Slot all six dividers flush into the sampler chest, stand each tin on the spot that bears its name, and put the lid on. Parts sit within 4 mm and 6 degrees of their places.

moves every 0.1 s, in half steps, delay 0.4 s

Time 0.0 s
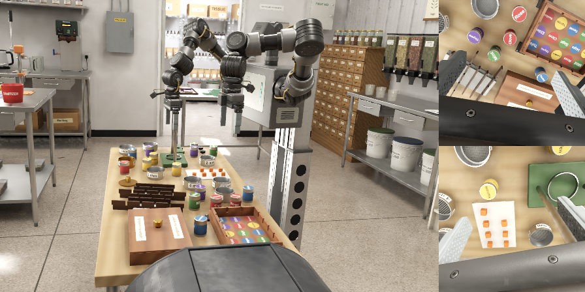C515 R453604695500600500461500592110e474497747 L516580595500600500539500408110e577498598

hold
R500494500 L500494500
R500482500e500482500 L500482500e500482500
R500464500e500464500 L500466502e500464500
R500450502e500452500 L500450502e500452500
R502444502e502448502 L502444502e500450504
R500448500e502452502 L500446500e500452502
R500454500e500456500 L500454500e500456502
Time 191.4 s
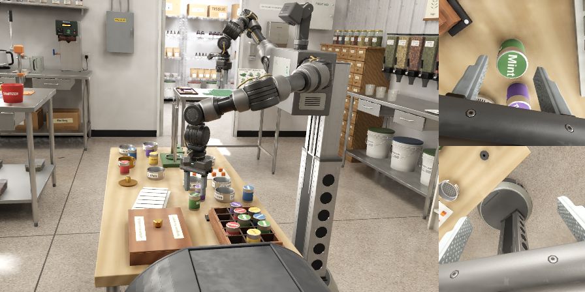C515 R509565794500600500529500596110e539478846 L488641594500600500415500553060e540545579

L500510498
L500510500
L500512500
L500512500
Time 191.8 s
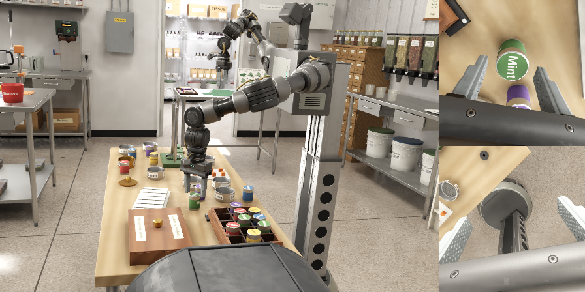C515 R509565794500600500529500596110e539478846 L488644594500600500415500553060e540547580

L500508500
hold
hold
L500500500500500500475
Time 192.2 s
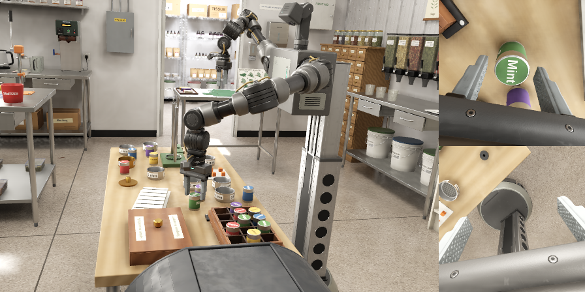C515 R509565794500600500529500596110e539478846 L488646594500600500415500553060e539548580

hold
hold
hold
hold
hold
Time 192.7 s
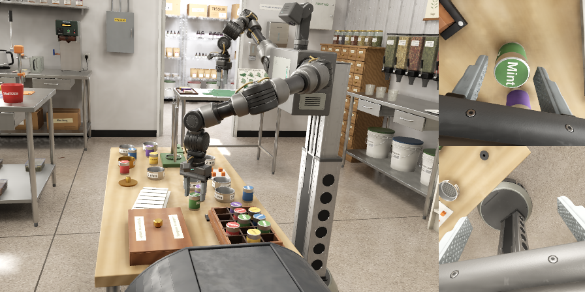C515 R509565794500600500529500596110e539478846 L488647594500600500415500553060e539548581

L502500500500500500493
hold
hold
L500500500
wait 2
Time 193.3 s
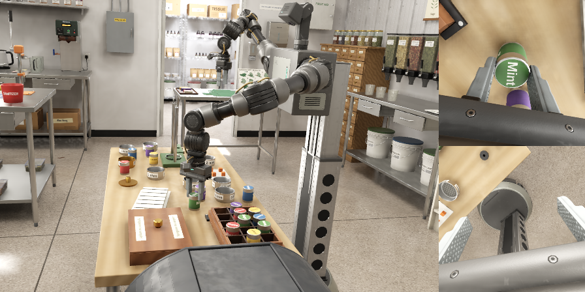C515 R509565794500600500529500596110e539478846 L488647594500600500415500553040e539548580

L500478500
L500454500
L500424498
L507408489e512434480
L519416461e529428472
L534436433
L546464412
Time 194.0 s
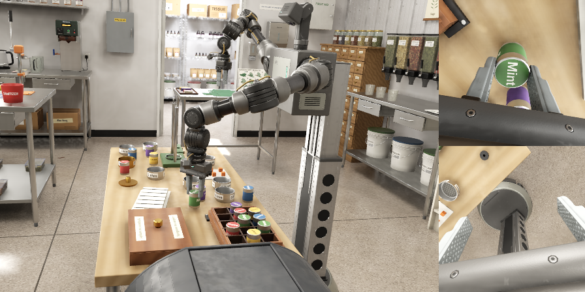C515 R509565794500600500529500596110e539478846 L488642594500600500415500553040e540546579

L548482401
L550496399
L548498401
L548500401
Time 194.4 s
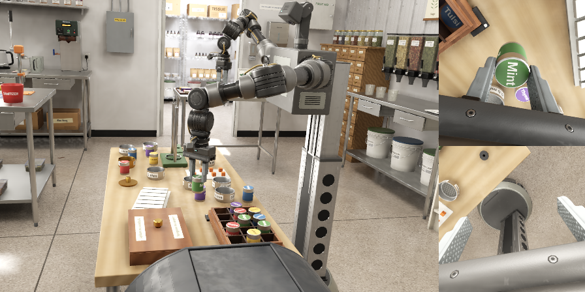C515 R509565794500600500529500596110e538477846 L492626587500600500415500553040e546534573

L548500401
L548500401
L550500399
L550500399
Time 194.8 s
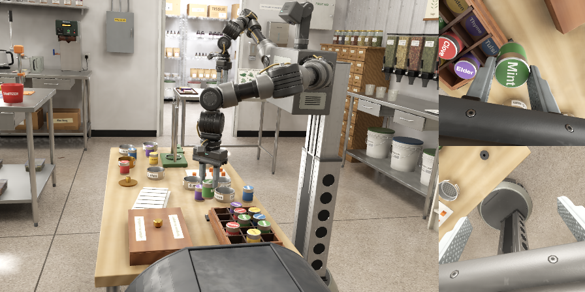C515 R509565793500600500529500596110e539477846 L503624564500600500415500553040e560532565

L548502401
L547506404
L544512412
L534518433
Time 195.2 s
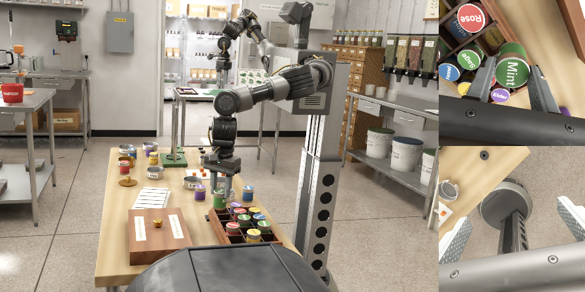C515 R509565794500600500529500596110e539477846 L513624543500600501415500553040e566533562

L521522457
L509516479
hold
hold
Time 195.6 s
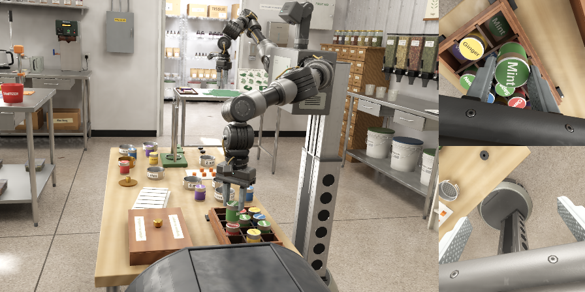C515 R509565794500600500529500596110e539477846 L521625526500600501415500553040e566535562

hold
hold
hold
L500512500
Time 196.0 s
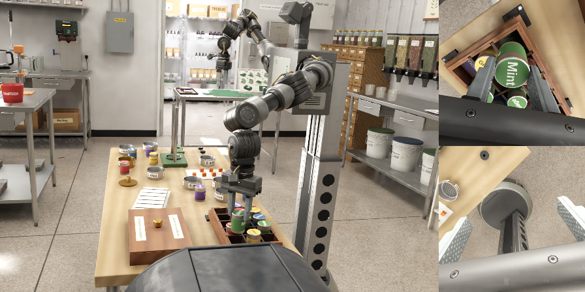C515 R509565794500600500529500596110e539477846 L524629519500600500415500553040e562538564

L500524502
L500538502
L500546500
L500552500
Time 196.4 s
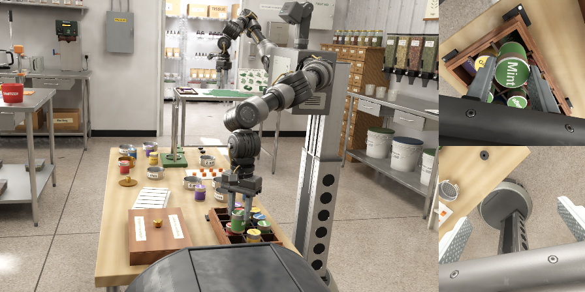C515 R509565794500600500529500596110e539477846 L524629520500600500415500553040e563538564

L500552500e489536511
L500542498
L500528500
L500514500
